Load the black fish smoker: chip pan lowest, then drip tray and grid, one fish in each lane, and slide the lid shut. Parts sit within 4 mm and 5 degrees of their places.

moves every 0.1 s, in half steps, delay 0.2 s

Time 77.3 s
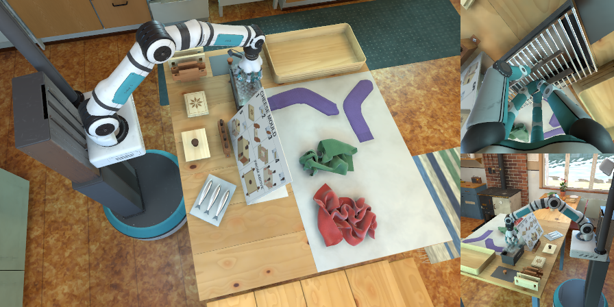C567 R525772461499600500598501519034t500468646i503504648m512517644r488517645l494499645e444670415

hold
hold
hold
R500516498501502504500t500516493
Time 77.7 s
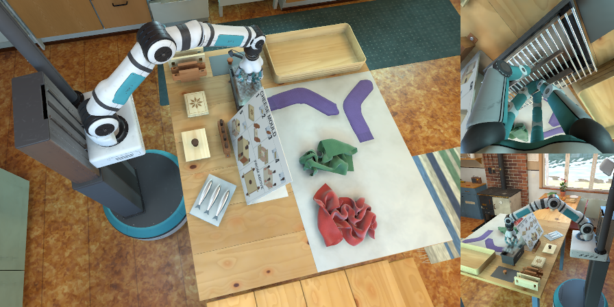C567 R526773461500600500598500519034t500468646i503504648m512517645r488517645l494499645e444670415

R502536499500502510500
R502556499499500512500
R502560499498500510500
R500550498499500506500
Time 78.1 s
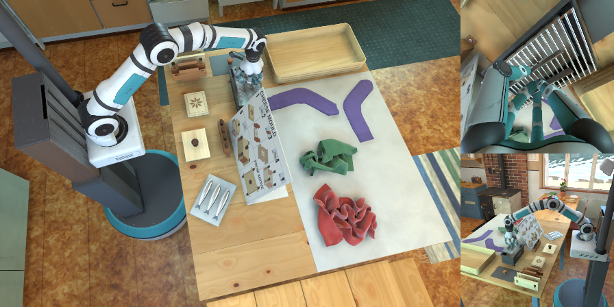C567 R526777462496600500598504518034t500468646i503504648m512517645r488517645l494499645e446674416

R499534498
R499520498
R499514498
R500508498
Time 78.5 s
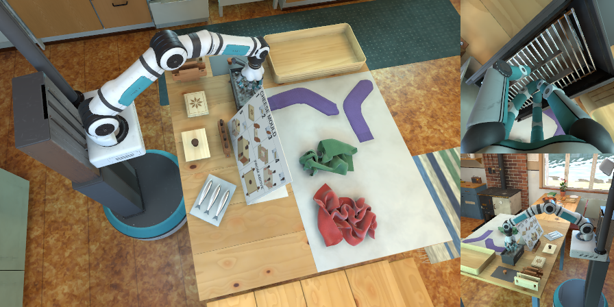C567 R527788462491600498598509518034t500468646i503504648m512517645r488517645l494499645e451681418

R502504499
hold
R499498498500500498500
hold
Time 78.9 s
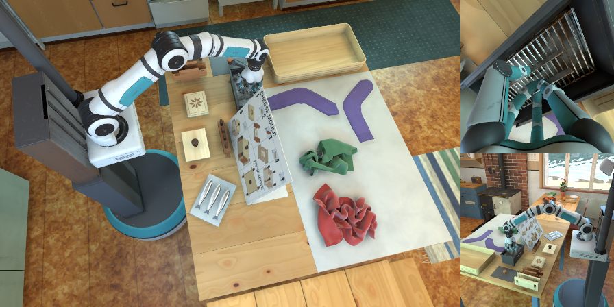C567 R527790462492600499598508518034t500468646i503504648m512517645r488517645l494499645e452683418

R496496499500500498500
R497498497500500498500
R499498498501500496500
R499498498
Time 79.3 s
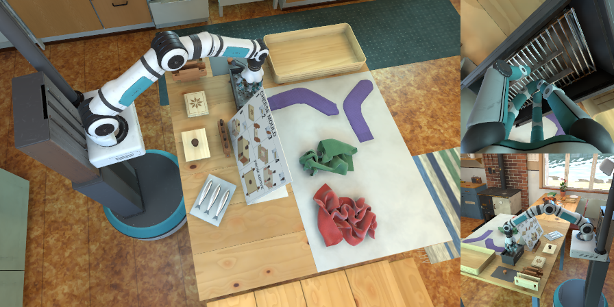C567 R527791462493600499598507518034t500468646i503504648m512517645r488517645l494499645e451682418

R497496497500500498500
R497498497500500498500
R499498498501500496500
R497498497
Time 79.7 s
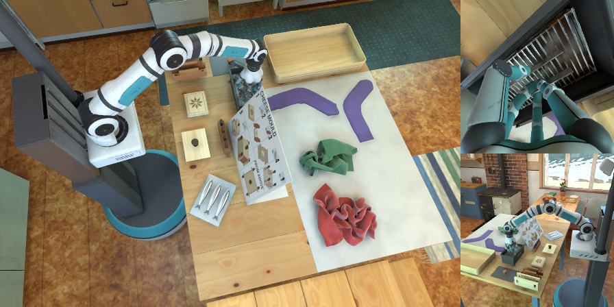C567 R527791462495600499598506518034t500468646i503504648m512517645r488517645l494499645e451681418

R497500497t500513494i485501491m501491496r499491496l512503492
R497500497t500504498i495500497m501497499r500497499l504501497
Rt500499500i501500500m501500500r499500500l499500500
Ri501500498m501500500r499500500
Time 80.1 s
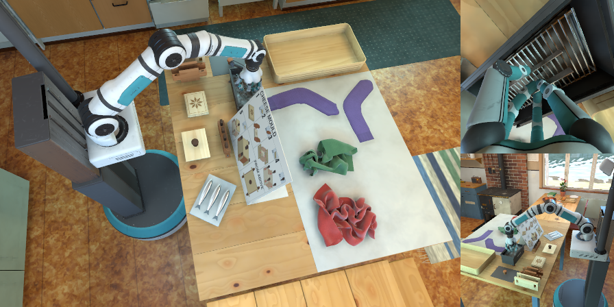C567 R526791462496600499598504518034t500468646i503504648m512517645r488517645l494499645e450680418

R499498498t500499500i502500498m501501500r499500500
Rr499501500l500500499
Rt500497500i503499499m502502500r497502500l498499500
Rt500493500i509496499m505506501r494506500l492497500
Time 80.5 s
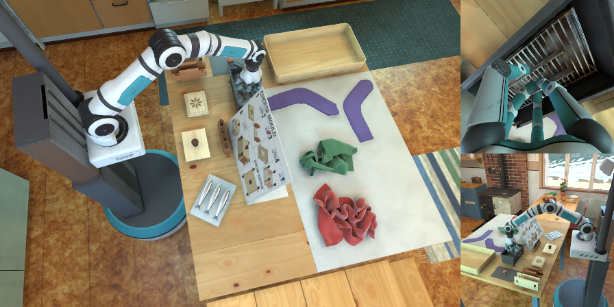C567 R526791462496600499598504518037t500466647i505503647m513519645r487519645l492498646e450680418

Rt500493500i516492499m507508501r493508501l486495501
Rt500496500i517491500m505507501l484495501
Rt500499500i515492501l485495501
Rt500502500i512494502l487495501
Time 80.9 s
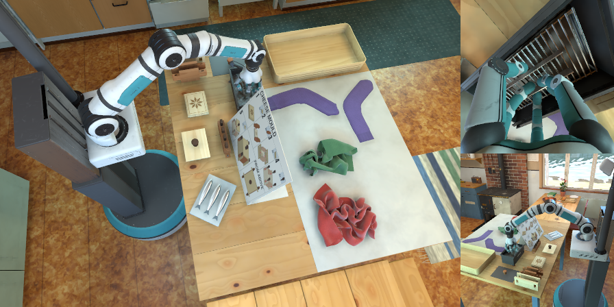C567 R526791462496600499598504518049t500460647i512500645m517523646r483523645l486496646e450680418

Rt500503500i511496501
Rt500503500
Rt500503500
Rt500503500
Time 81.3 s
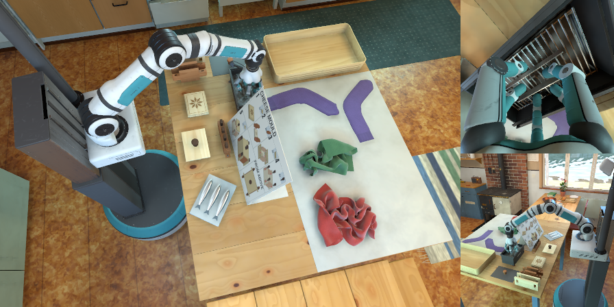C567 R526791462496600499598504518056t500460647i528491647m520527646r480527646l470490647e450680418

Rt500503500
R499496498t500503500
R499484498
R499468498
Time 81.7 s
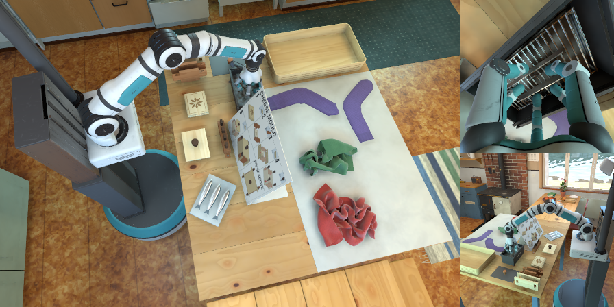C567 R526791462496600499598504518053t500464647i533490646m520527646r480527646l468489647e450680418

R498458501500500498500t500501500
R497454503501500496500
R497458505501500494500
R499464506501500494500
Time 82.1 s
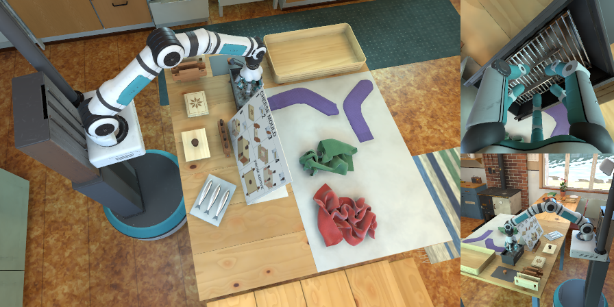C567 R526786462497600500598503518052t500466647i533490646m520527646r480527646l468489647e448678417

R500478502
hold
R499498498
hold
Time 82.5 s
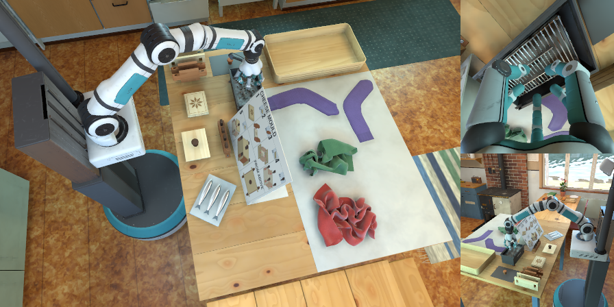C567 R526779463500600500598500518052t500466647i533490646m520527646r480527646l468489647e446674417

Rt500498500i501499500m501502501r499502501l498500500
Rt500495500i505498500m503504501r497504501l495498500
Rt500491500i508497500m505507500r495507500l491497500
Rt500490500i510497500m507509500r494509500l489497500
Rt500489500i511496500m507510500r493510500l489497500
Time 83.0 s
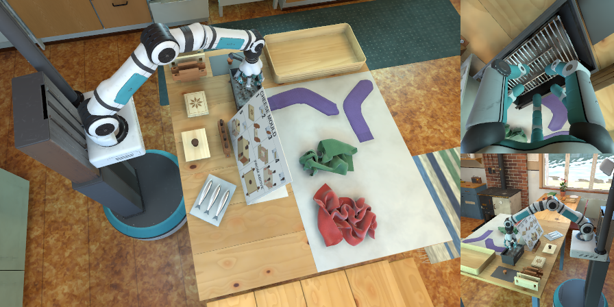C567 R526779463500600500598500518055t500464647i534489647m521529647r479529647l467489647e446674417

Rt500489500i511496500m507510500r493510500l489496500
Rt500489500i512496500m507510500r493510500l489496500
Rt500489500i512496500m507510500r493510500l488496500
Rt500488500i512496500m507510500r493510500l488496500
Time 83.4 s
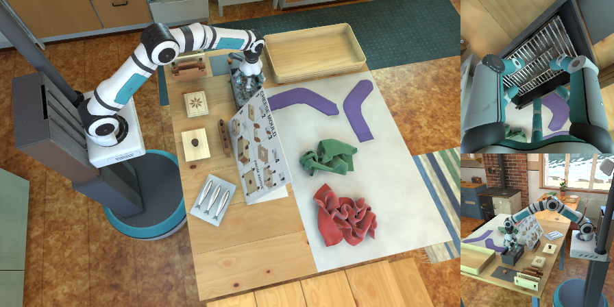C567 R526779463500600500598500518081t500451647i546485647m528539647r472539647l454485647e446674417

Rt500488500i511496500m507510500r493510500l488496500
Rt500488500i511496500m507510500r493510500l489496500
Rt500489500i511496500m507509500r493510500l489497500
Rt500489500i511497500m507509500r493509500l489497500
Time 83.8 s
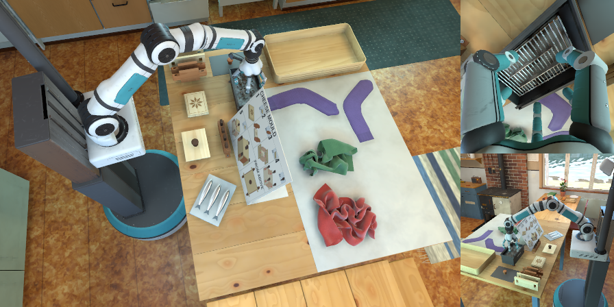C567 R526779463500600500598500518109t500437647i559481647m536551647r464550647l441481647e446674417

Rt500489499i511497499m507509499r493509499l489497499
Rt500489499i511497499m507510499r493509499l489496499
Rt500491500i512496499m507510499r493510499l489496499
Rt500492501i510497500m506508500r494508500l490497500
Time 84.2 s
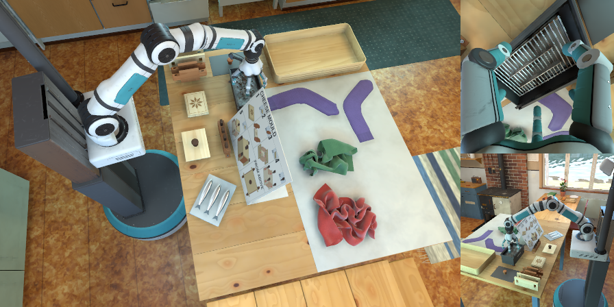C567 R526779463500600500598500518137t500423647i572476647m545562647r455562647l428477647e446674417

Rt500494500
hold
hold
R499510498
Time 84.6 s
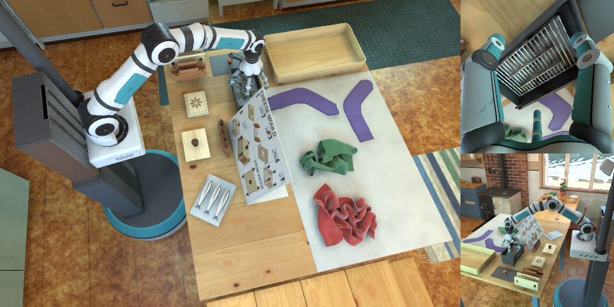C567 R526779463500600500598500518158t500412647i585472646m552573646r447573646l415472647e446674417

R499522498
R499524498
R499516498
R499512498
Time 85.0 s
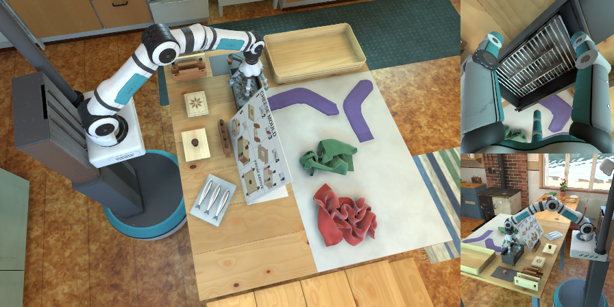C567 R526782463500600500598500518158t500410646i586472646m553573647r447573647l414472647e446675417

R499510498
R499510498
R499510498
hold
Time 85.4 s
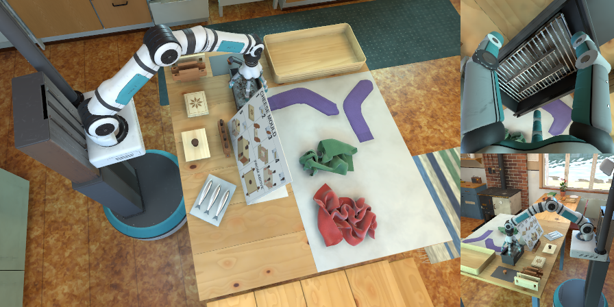C567 R526785463500600500598500518158t500410646i586472646m553573647r447573647l414472647e447676418

hold
Rt500503500i498501500m499498500r501499500l502500500
Rt500506500i495502500m497496500r503496500l505501500
Rt500506500i495501500m497496500
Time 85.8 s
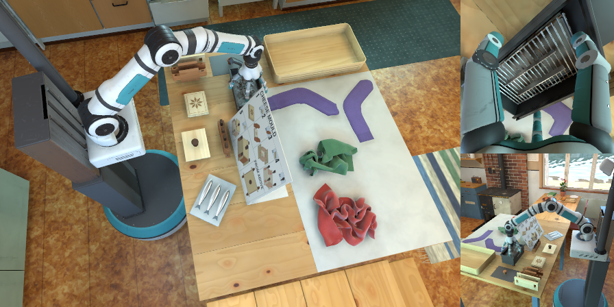C567 R526787463500600500598500518158t500412646i584473647m552571647r448572647l416473647e448677418

Rt500502500i495501500m497496500r503496500l503501499
Rt500501501i499500501m499499501r501499501l499500500
Rt500512504i484505504m490485504r510485504l515505504
Rt500525505i467511504m480471505r520471505l532511505
Rt500534504i456514501m473461502r527461502l544514502
Ri467511498m478464501r522464501l534511499
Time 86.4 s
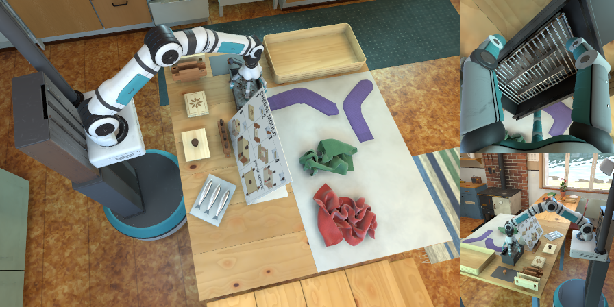C567 R526787464500600500598500518152t500414647i573476649m548567648r452568648l425476649e448677418

Rt500529504i487504499m487470502r513470502l514504499
Rt500522504i510497501m499479502r501479502l490497501
Rt500517504i523493502m505486501r494486501l477493502
Rt500513503i526492500m508491500r492491500l474492500
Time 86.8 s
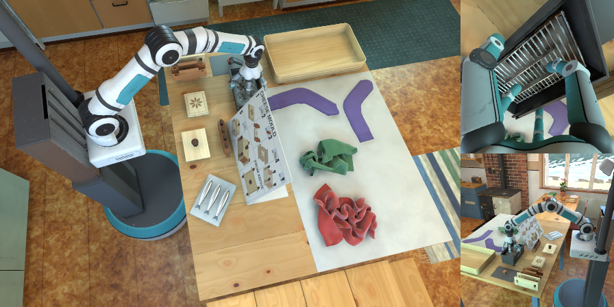C567 R527786464500600500598500518144t500412646i538488649m541564649r459564649l461487650e448677418

Rt500509503i523492499m508496500r492496500l477492498
R493500496500502500500t500508503i517494498m508498500r492498500l483494497
R492498498500504500500t500506502i513496497m506498499r495498499l487496497
R492498498500506500500t500505502i509497498m503498500r497498500l491497498
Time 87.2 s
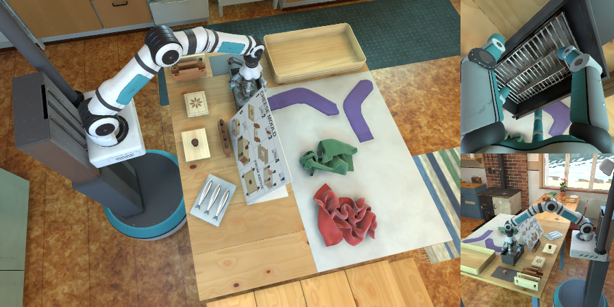C567 R526786464500600500598500518151t500412646i566479651m546567648r454567648l433478651e448677418

R490498498500506500500t500503501i506498498m502498500l494498498
R490498500500508500500t500502501i504499499m501499500r498496501l495499499
R488498499500510500500t500505501i498501500m498494501r500489502l502501500
R490498498500508500500t500509502i489504502m493487503r505481504l511504502
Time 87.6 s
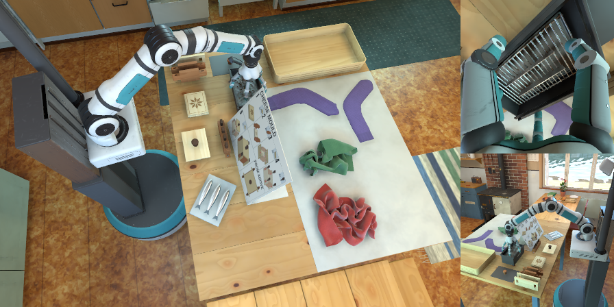C567 R525786464500600500599500515155t500415647i576475648m550569647r451572646l422475648e447676418

R490498498500506500500t500517503i477507503m486477504r513470505l524507504
Rt500526503i469510502m481470503r520463504l531510502
R492498498500504500500t500525503i478507501m484474503r517466504l523507501
Rt500522504i492503501m489480503r512473504l509503501
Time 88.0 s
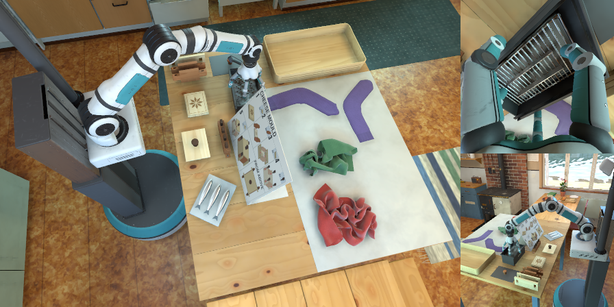C567 R524786464500600500599500510151t500414647i563480650m547565648r451569647l436479651e447676418

Rt500517504i509497501m497488502r504481503l491497501
Rt500513503i517494500m501493501r499486502l483494500
Rt500511503i519494498m504497500r497490501l481494498
Rt500509503i516495498m505499500r497493501l483495498
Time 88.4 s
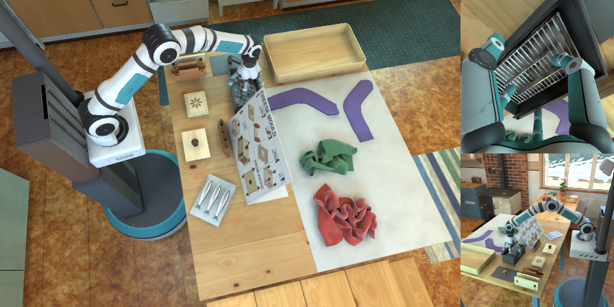C567 R524786464500600500600500510149t500412646i553483652m545564649r454567648l447483652e446675418

Rt500507502i513496497m505500499r497495500l487496497
Rt500509503i506498499m503497500r499492502l494498499
R496500499500506500500t500519504i488504501m492484503r508479504l512504501
R492498498500510500500t500530504i469510501m480469503r518464503l531510501
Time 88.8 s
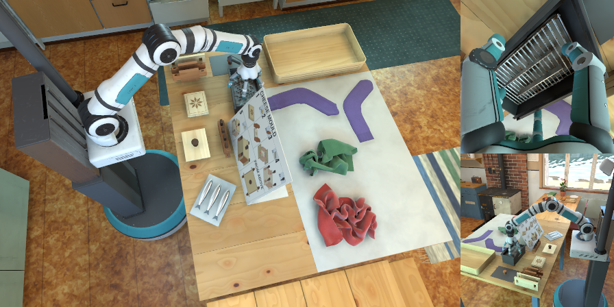C567 R524786464500600500600500510153t500413647i571477649m549567648r452569647l427477650e446675418

R488498499500516500500t500535503i462512498m475463501r521457501l538512499
R485500503500520500500t500535503m477465501r519457501
R483498504500524500500t500532504i490503499m485471501r514462502l510503499
R481498502500526500500t500526505i512496503m497483502r503474503l488496502
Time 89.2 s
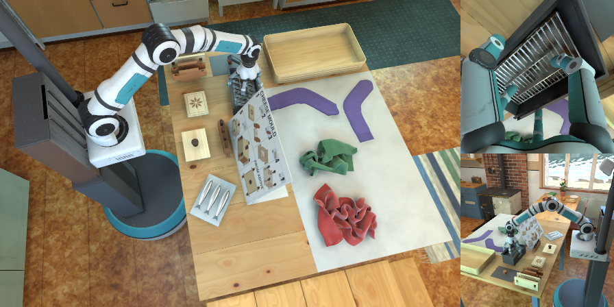C567 R523786464500600500600500503146t500412646i542486650m543562649r456567648l457486651e446675418

R480500499500526500500t500520505i525492503m505492501r495484502l475492502
R480500499500526500500t500516505i527491501m507497500r494489501l472491501
R480500499500526500500t500513504i523493498m506499499r494492500l477493498
R480500497500526500500t500517504i511497498m505497499r495489501l489497498
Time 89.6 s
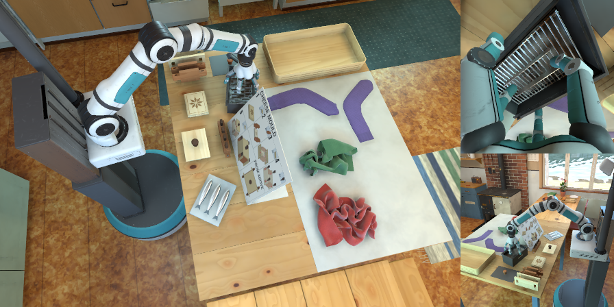C567 R520786464500600500599500488147t500411645i551483652m544562650r456567649l448483652e444673418

R481500495500528500500t500526505i489503500m493482502r503474503l511504500
R481498495500528500500t500537504i469510498m481467501r514457501l531510499
R481498495500528500500t500537504i468510498m479465501r514454501l532510499
R481500495500528498500t500538504r512454501l522507498
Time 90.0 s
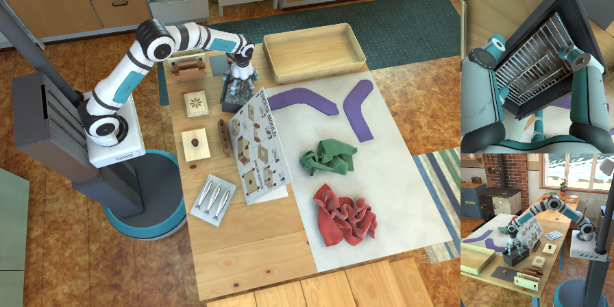C567 R516786464500600500596500473150t500413646i560480651m548563648r455570648l439480651e442671418

R481500493500526498500t500531505i501500501m488476502r504463502l500500501
R479500493500526500500t500524505i519494503m498487502r496474502l482494502
R481500493500524500500t500520505i527491502m504495500r495485501l473491501
R485500494500522500500t500516504i525492500m505500499r495491501l474492499
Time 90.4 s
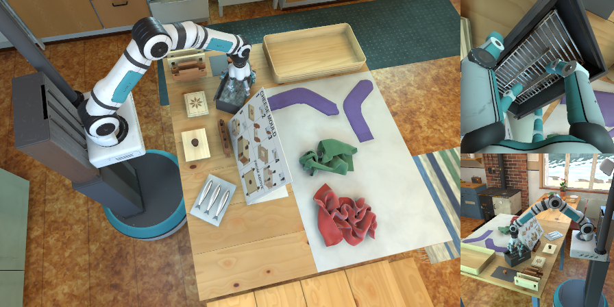C567 R513786463500600500591500458146t500410645i537488650m544560650r456565649l461488651e441668417

R489500495500518500500t500513504i520494498m505502499r495494501l480493498
R491500494500514500500t500523505i500500499m498492501r498481502l499500499
Rt500533505i479507499m486477502r508464502l522507500
R495500497500508500500t500539504i467511498m479468501r514453501l534511498
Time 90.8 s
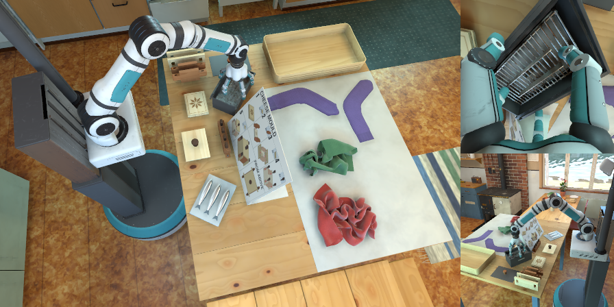C567 R510786463500600500586500448152t500412646i566479651m549563648r455570648l433478651e439666417

R497500497r513454501
Rt500535504i490503499m484474501r508458501l511503499
Rt501528505i510497502m493484502r501467502l489496502
Rt501522505i523492502m500493501r498478502l476492502
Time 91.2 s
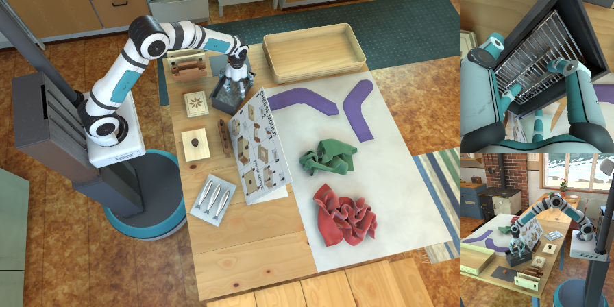C567 R510786462500600500585500447147t500411646i536488649m545560649r455567648l463488650e439666416

Rt501518505i526491501m504498500r498486502l473491501
Rt500514504i523492499m504501499r497491501l477493498
R497500497t500508503i511496499m503501499r500495501l489496499
R497500497500500500500t500503501i495502500m500499500r500497500l505502500
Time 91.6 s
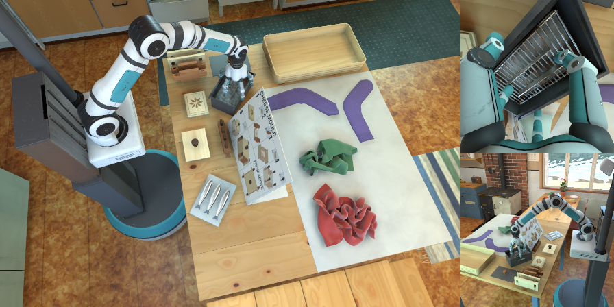C567 R510786462500600500584500446150t500411645i558481651m546562649r453568648l441481652e439666416

R495498497498498500500t500499500i486505501m498498501r500498501l514504502
R494498499498496500500i488504500m498498501r499498500l512504501
R494498499500496500500t500498499i494502500m499499501r499499501l506502501
Ri499500500r499499501
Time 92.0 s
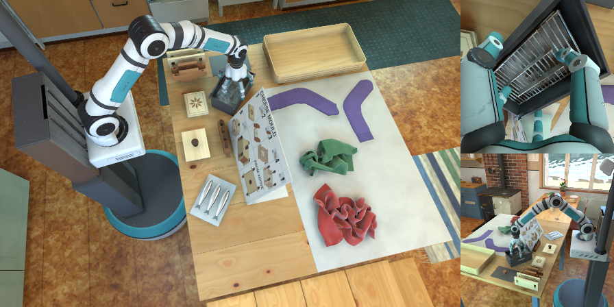C567 R509786462500600500585500448153t500410645i556482651m548564648r453570647l442481652e439666416

R496496499500498498500t500497499i502499499m501500501r497501501l497499501
R496486499t500499500i502499498m503503501r496501500l486495500
R498472500t500500501i504499497m505505500r495502500l478493498
R502462499t500500501i507498496m505505498r496501499l476492495
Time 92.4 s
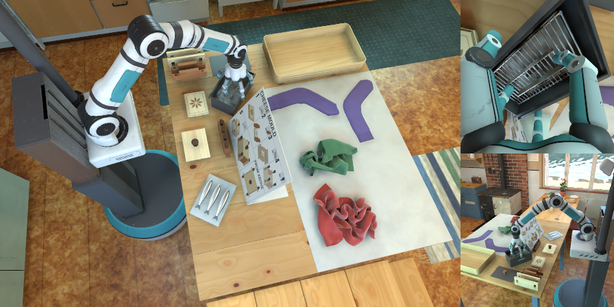C567 R509786462500600500586500449158t500408644i554482651m548567648r451571648l444482653e438666417

R508460500t500501501i510497497m502503498r498501499l483495494
R515458499t500502501i511497498r500500499l489497495
R516456500t500502501i511497499
R510470500i510497500l496499499
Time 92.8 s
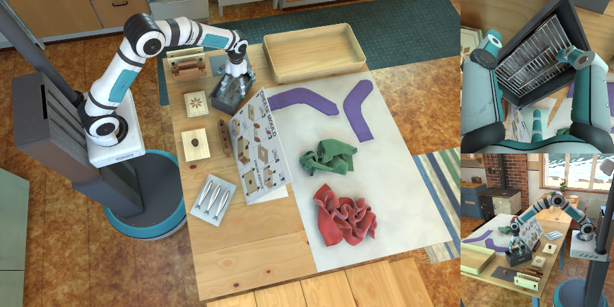C567 R510779463500600500586500450158t500408646i561480647m553572647r447573647l420474649e437663415

Ri510496500
Ri511496500
Ri511496500
Ri506498501
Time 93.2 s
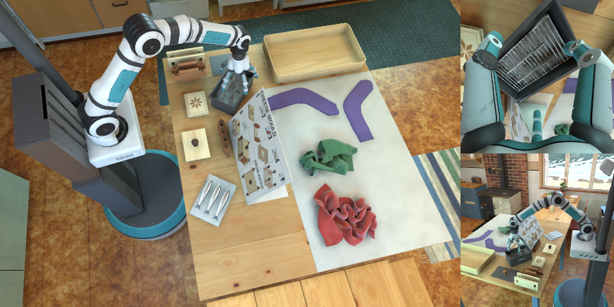C567 R512774463500600500586500450158t500409646i574476647m553572647r447573646l414472647e436663415

Ri509497498l495498498
Ri515495494l487495493
Ri520493490l481494489
Ri521493488l486495491
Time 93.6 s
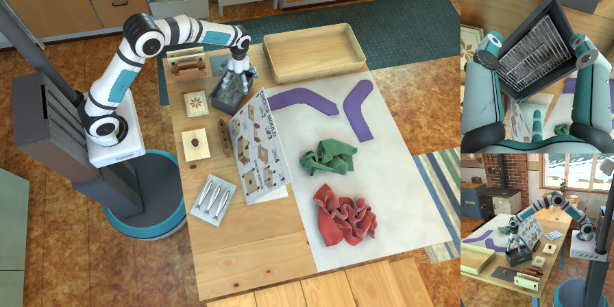C567 R512774463500600500586500450158t500409646i585472646m553572647r447573646l412472646e436663415

Ri516495489l485495489
Ri511497491l489496491
hold
hold
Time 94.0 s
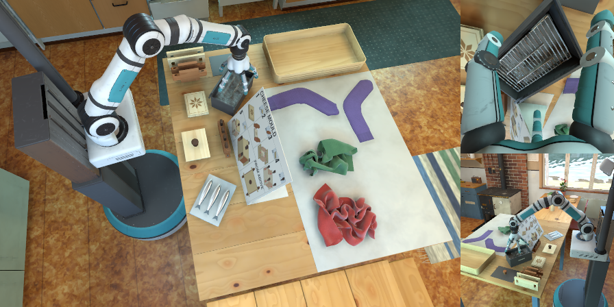C567 R512774463500600500586499450158t500409646i609464633m553572647r447573646l393465634e436663415

B500501500
Rl499500499 B500507500
B501519500
B502533500
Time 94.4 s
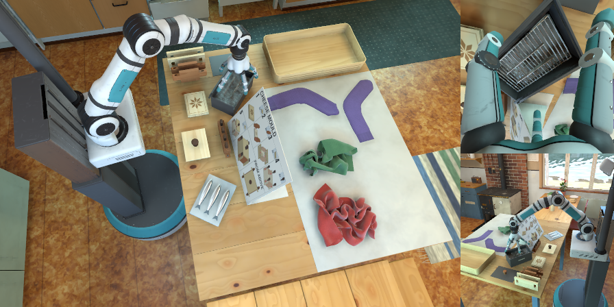C567 R512774463500600500586500450158t500410646i609465633m553572647r447573646l388463630e436663415

B502545500
B502553500
B503558500
B503559500
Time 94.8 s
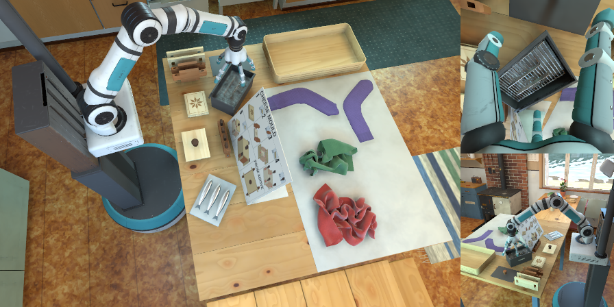C567 R508774478500600500586500450158t500410646i609465633m553572647r447573646l387463629e433663427

B502557500
B502551500
R499496494 B502543500
B502531500
